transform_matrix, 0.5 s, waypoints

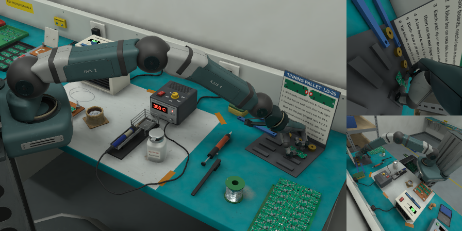R 810 -260 9, 14 -48 -86, 97 26 2, 10, tips 18 29 107, 18 64 108, 7 44 66. Base. Camera 73 -1073 917, 28 75 -60, 94 -35 0
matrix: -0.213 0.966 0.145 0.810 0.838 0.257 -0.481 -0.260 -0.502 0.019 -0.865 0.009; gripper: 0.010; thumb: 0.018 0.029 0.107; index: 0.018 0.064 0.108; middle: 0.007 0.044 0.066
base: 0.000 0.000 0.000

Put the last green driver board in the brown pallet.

matrix: -0.102 0.992 0.074 0.806 0.924 0.122 -0.361 -0.254 -0.367 0.031 -0.930 0.008; gripper: 0.000; thumb: 0.018 0.034 0.105; index: 0.019 0.058 0.106; middle: 0.007 0.045 0.063
